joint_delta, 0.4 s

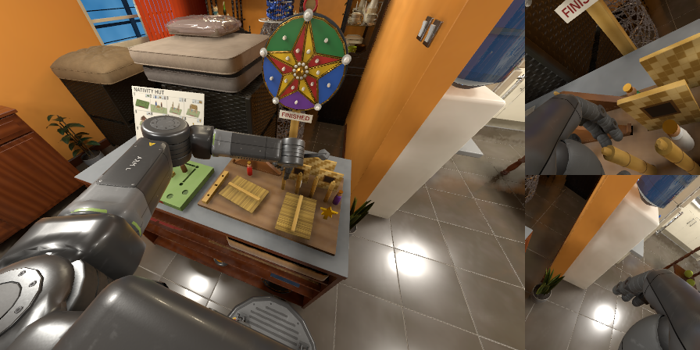R joints 7 117 24 108 -76 77 -143, 382 -398 461, 0 0 -100, 98 -17 0, 96, tips 15 -12 123, 21 106 124, 4 106 125, -13 107 122, -28 104 102. L joints 85 26 -99 94 45 -82 97, 551 109 115, 3 2 -100, -93 -37 -4, 32, tips 15 -23 124, 24 -70 125, 6 -70 125, -10 -41 66, -22 -39 60. Torso joints 338. Base. Head 20 46. Camera 74 26 609, 64 24 -73, 34 -94 -1

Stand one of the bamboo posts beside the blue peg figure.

L500499500499500500500490t500496500i500507500m501506500r500500500l500500500 E500500
